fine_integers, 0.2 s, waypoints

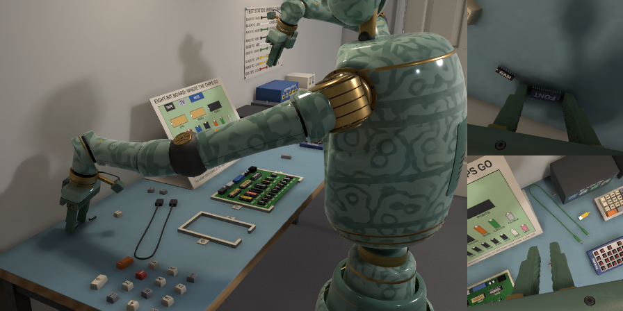R 489 -364 334, 40 -12 -91, -22 -97 4, 14. L 690 394 17, 27 7 -96, -27 96 0, 45. Base. Camera -139 1121 574, 44 -83 -34, -89 -47 0
48918,-36419,33394,29736,-3222,6448,1413,69008,39449,1713,-3854,28334,518,4533,0,0,0

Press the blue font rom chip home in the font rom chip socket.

48883,-36415,33402,29726,-3219,6453,1413,69045,39470,1742,-3929,28336,528,40,-2,-8,-1
